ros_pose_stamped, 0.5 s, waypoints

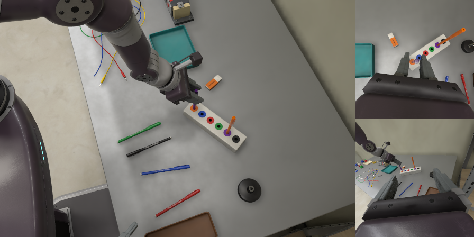R 312 -148 1065, 78 60 -18, 60 -80 -5, 94. L 516 208 948, 57 -8 -82, -13 -99 0, 29. Camera 364 -160 1721, 10 37 -92, 96 -26 0
right_pose: {position: {x: 0.3124, y: -0.1481, z: 1.0653}, orientation: {x: -0.732, y: -0.231, z: -0.602, w: 0.220}}
right_gripper: {position: 0.0940}
left_pose: {position: {x: 0.5160, y: 0.2076, z: 0.9476}, orientation: {x: 0.951, y: -0.062, z: 0.302, w: 0.020}}
left_gripper: {position: 0.0289}

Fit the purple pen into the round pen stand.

right_pose: {position: {x: 0.3128, y: -0.1479, z: 1.0652}, orientation: {x: -0.732, y: -0.231, z: -0.602, w: 0.220}}
left_pose: {position: {x: 0.5160, y: 0.2077, z: 0.9548}, orientation: {x: 0.951, y: -0.062, z: 0.302, w: 0.020}}
left_gripper: {position: 0.0000}
